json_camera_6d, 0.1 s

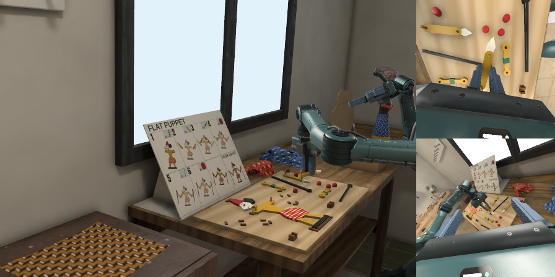R 577 -147 1671, -91 31 -27, -22 19 96, 110. L 352 113 1543, 10 95 31, 61 19 -77, 17. Base. Camera 514, 4 -98 -22
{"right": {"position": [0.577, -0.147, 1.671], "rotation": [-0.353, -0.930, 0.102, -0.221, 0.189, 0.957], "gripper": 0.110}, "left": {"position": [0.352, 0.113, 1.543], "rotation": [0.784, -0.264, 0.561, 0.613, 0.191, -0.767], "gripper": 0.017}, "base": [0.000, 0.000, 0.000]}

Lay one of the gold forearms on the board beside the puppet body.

{"right": {"position": [0.577, -0.147, 1.671], "rotation": [-0.353, -0.930, 0.102, -0.220, 0.188, 0.957], "gripper": 0.110}, "left": {"position": [0.331, 0.119, 1.516], "rotation": [0.585, -0.314, 0.748, 0.809, 0.158, -0.566], "gripper": 0.000}, "base": [0.000, 0.000, 0.000]}
